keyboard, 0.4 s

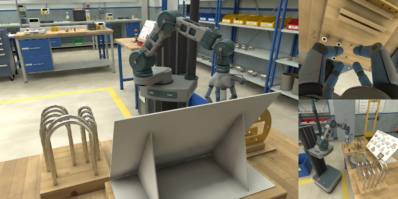R 318 445 1018, 1 100 -2, -100 1 5, 40, tips 0 -29 157, 29 0 157, 0 30 157, -30 0 158. Base. Camera 561, -1 37 93, 100 2 0

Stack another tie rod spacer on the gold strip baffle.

> d28 f30 w8 i1 j1
